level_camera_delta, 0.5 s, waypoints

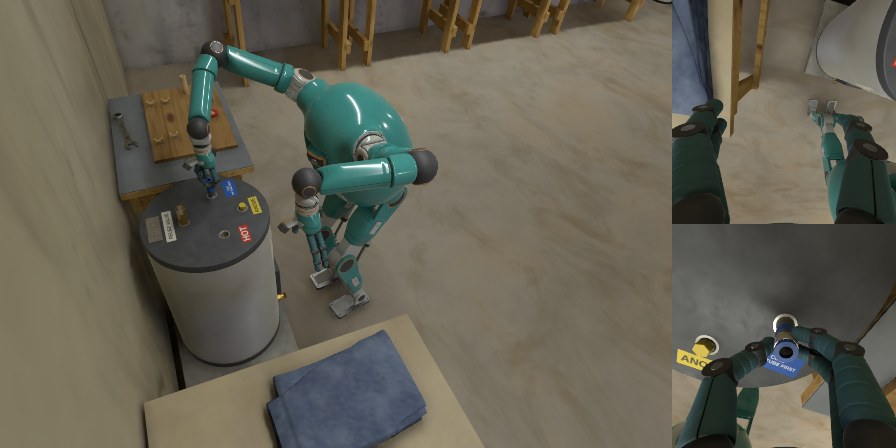R -423 1137 1267, -1 100 -1, -77 0 64, 16, tips 0 -17 145, 12 16 146, -12 16 146. L -46 971 830, 0 100 0, -52 0 85, 126, tips 0 75 145, 12 -74 147, -12 -74 147. Base. Camera 2001, 2 73 69, 100 -3 0

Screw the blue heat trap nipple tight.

R499499499500559500503t500498500i500502500m500502500 L500500500 B500500500
